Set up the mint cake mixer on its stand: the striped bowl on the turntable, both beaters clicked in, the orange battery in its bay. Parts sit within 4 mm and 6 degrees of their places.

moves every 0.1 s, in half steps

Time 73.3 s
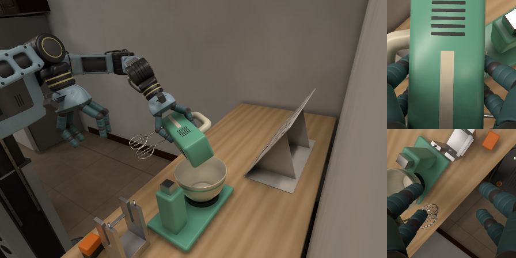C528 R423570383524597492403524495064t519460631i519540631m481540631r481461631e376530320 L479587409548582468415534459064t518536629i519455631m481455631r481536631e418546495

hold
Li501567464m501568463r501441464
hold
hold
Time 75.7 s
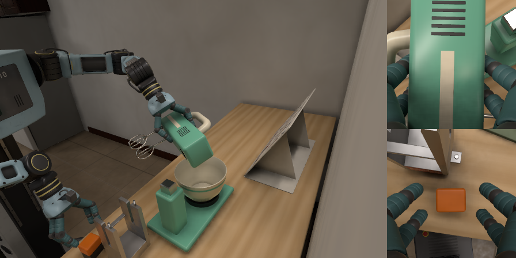C528 R409633360541589481459500409064t519460631i519540631m481540631r481461631e360554304 L479586409548582468415534459064t518536629i519455631m481455631r481536631e418546495

R497500500500500500500 Lt500459484i501567464m501568463r501441464
Li501567464m501568463r501441464
R497512500 Li501567465m501568464r501441465
R499536501 Li501567465m501568464r501441465
R499558501t500505500i500495500m500495500r500505500 Li501567464m501568463r501441464
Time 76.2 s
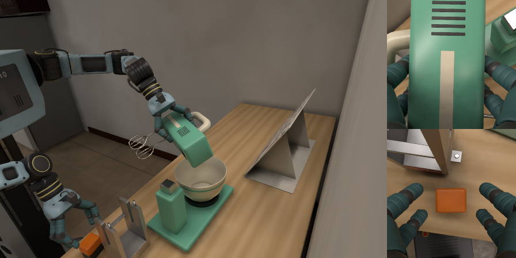C528 R409635360541589481459500409064t519460631i519540631m481540631r481461631e360555305 L479586409548582468415534459064t518536629i519455631m481455631r481536631e418546495

R499570501 Li501567464m501568463r501441464
R497560500t500505500i500495500m500495500r500505500 Li501567464m501568463r501441464
R496538499t500505500i500495500m500495500r500505500 Li501567465m501568464r501441465
Rt500505500i500495500m500495500r500505500 Li501567465m501568464r501441465
